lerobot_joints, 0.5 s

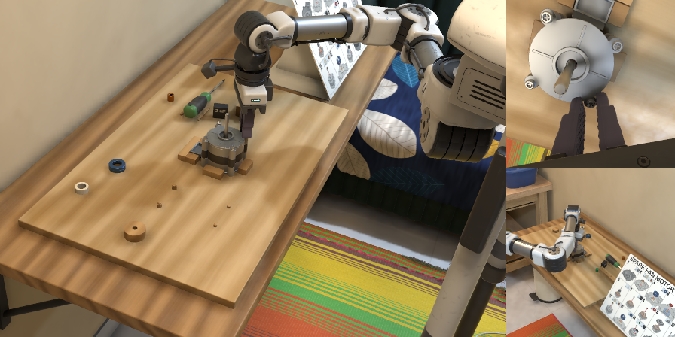R joints 56 91 -84 122 -87 95 -163, 650 31 98, 0 -1 -100, 75 -66 1, 14. Torso joints 625. Base. Camera -33 1008 898, 44 -66 -60, -79 -61 9
{"j1.pos": 56.2, "j2.pos": 90.6, "j3.pos": -84.5, "j4.pos": 121.7, "j5.pos": -86.9, "j6.pos": 94.8, "j7.pos": -162.8, "grip.pos": 12, "t1.pos": 624.6, "forward.pos": 0.0, "left.pos": 0.0, "turn_left.pos": 0.0}

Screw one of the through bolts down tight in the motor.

{"j1.pos": 56.3, "j2.pos": 90.4, "j3.pos": -84.4, "j4.pos": 121.7, "j5.pos": -86.7, "j6.pos": 94.6, "j7.pos": -160.9, "grip.pos": 0, "t1.pos": 624.6, "forward.pos": 0.1, "left.pos": 0.0, "turn_left.pos": 0.0}
